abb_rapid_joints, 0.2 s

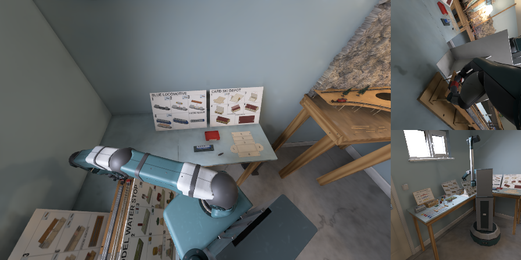R joints -43 80 41 109 154, 436 346 89, -36 2 -93, -45 -88 16, 5, tips 18 32 107, 18 61 108, 6 43 64. Torso joints 772. Base. Camera 4 132 858, 53 -34 -78, -54 -84 0
MoveAbsJ [-42.5,79.6,41.2,108.6,154.2], vmax, fine, tool0;
g_MoveTo 5.2;
Set_thumb [17.7,31.7,106.6];
Set_index [18.3,60.6,108.2];
Set_middle [6.4,43.2,64.3];
Set_torso [772.0];
Set_base [0.0,0.0,0.0];

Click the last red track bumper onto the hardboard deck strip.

MoveAbsJ [-42.9,79.3,41.9,108.2,154.8], vmax, fine, tool0;
g_MoveTo 0.0;
Set_thumb [18.0,37.1,103.8];
Set_index [19.4,53.7,105.3];
Set_middle [6.4,44.2,62.6];
